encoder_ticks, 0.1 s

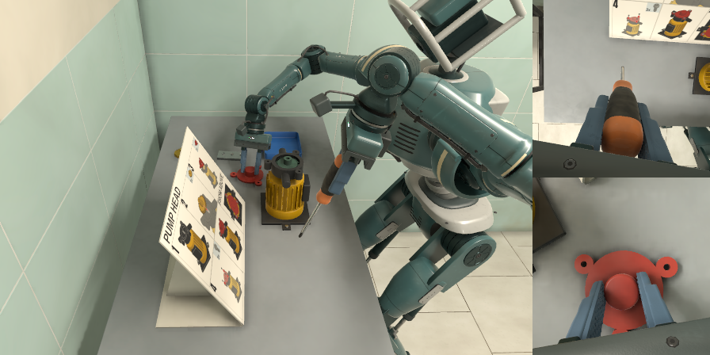R joints 68 67 -85 106 -90 55 -29, 452 -255 28, 17 39 -91, 90 -44 -1, 35. L joints 145 64 -109 108 -64 98 26, 398 291 383, 26 -9 -96, -33 -94 0, 29. Torso joints 323. Base. Camera 644 824 808, -18 -78 -59, -98 20 3
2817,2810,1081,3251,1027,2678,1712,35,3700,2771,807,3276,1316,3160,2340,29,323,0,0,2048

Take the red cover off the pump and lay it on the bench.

2816,2810,1080,3250,1027,2676,1711,0,3701,2771,807,3276,1316,3160,2340,0,323,0,0,2048
